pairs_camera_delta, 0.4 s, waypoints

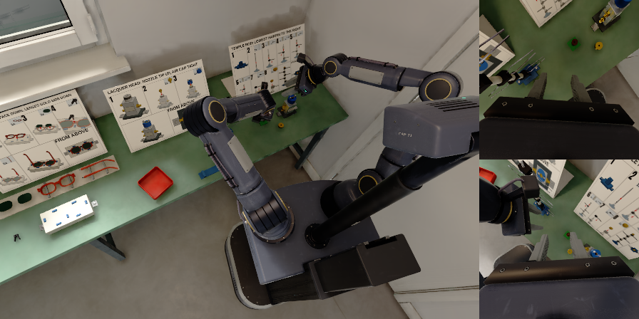R 183 -275 1157, -61 17 77, 27 -88 40, 40. L 68 -183 1254, -7 8 99, 96 27 5, 45. Base. Camera 1949, 11 -44 -89

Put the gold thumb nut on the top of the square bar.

R: position x=+71 y=+15 z=+35 rotation rx=-0.8 ry=+5.1 rz=+16.8 grip=+1 | L: position x=+61 y=-1 z=+78 rotation rx=-10.0 ry=+0.6 rz=+6.6 grip=+4 | base forward=+0 left=+0 turn_left=+0.0
